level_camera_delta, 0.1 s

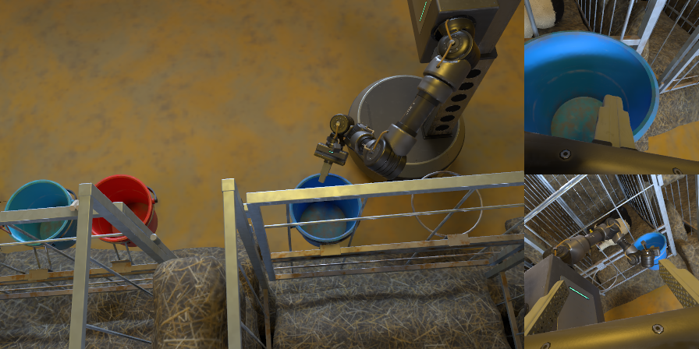R 224 1225 1246, 4 41 -91, -95 30 9, 110. L 96 1803 685, -35 51 -79, -91 1 41, 0. Camera 2560, -6 93 36, 100 7 0

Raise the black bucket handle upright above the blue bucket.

R501500500 L463500542496497503501
